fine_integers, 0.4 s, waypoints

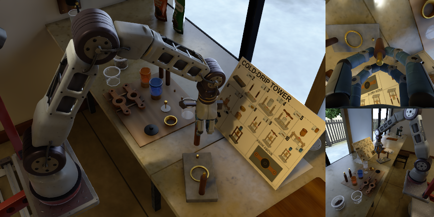R 825 -139 159, 0 0 -100, 50 87 0, 15, tips 18 -15 145, 18 16 146, -18 5 142, -18 -5 142. Base. Camera 279 -761 1089, 36 60 -71, 85 -52 0
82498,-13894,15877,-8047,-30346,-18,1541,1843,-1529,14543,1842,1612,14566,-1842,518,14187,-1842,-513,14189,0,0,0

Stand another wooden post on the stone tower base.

81603,-16254,13722,-8043,-30344,65,64,1842,493,13547,1842,-1455,13043,-1842,-1352,13151,-1842,1357,13152,-4,-23,-1
